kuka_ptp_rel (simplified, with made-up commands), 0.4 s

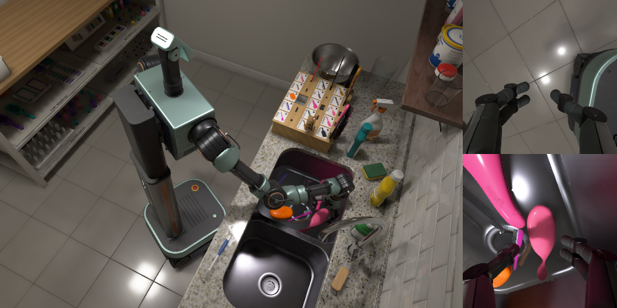R joints 27 39 58 29 -101 65, 452 -570 777, -21 -2 -98, 9 -100 0, 65, tips 0 -41 145, 12 41 147, -12 41 147. L joints -13 8 33 0 -16 90, 132 352 386, 7 13 -99, -2 -99 -13, 32, tips 0 25 145, 12 -24 147, -12 -23 146. Torso joints 687. Base. Camera -289 -797 2193, 34 43 -84, 82 -57 4

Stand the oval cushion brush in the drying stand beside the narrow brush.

R: PTP_REL {A1 0.32, A2 -0.45, A3 -2.85, A4 0.25, A5 2.62, A6 -1.20}
R: GRIP(65.8)
R: SET_thumb({thumb_x 0.0, thumb_y -0.1, thumb_z 0.0})
R: SET_index({index_x 0.0, index_y 0.8, index_z 0.0})
R: SET_middle({middle_x 0.0, middle_y 0.8, middle_z 0.0})
L: GRIP(32.4)
